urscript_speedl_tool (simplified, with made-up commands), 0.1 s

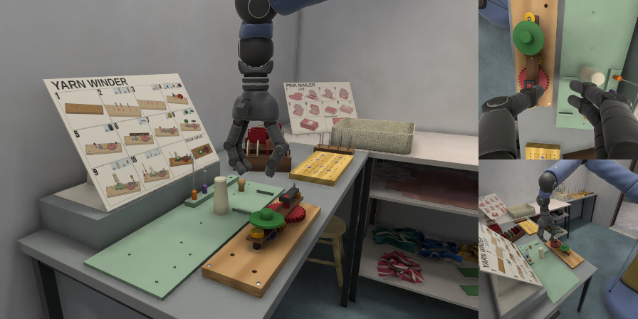R 38 235 715, 1 100 -2, -87 2 48, 45, tips 0 -38 177, 15 30 178, -15 29 178. Base. Camera 373, 0 29 96, 100 0 0

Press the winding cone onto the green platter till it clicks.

speedl(in_tool([0.016, 0.049, -0.018, -0.08, -0.03, 0.00]), a=5)
rq_move(190)
set_thumb([0.000, 0.021, -0.010])
set_index([0.000, -0.037, -0.010])
set_middle([0.000, -0.037, -0.010])
set_base([0.000, 0.000, 0.00])
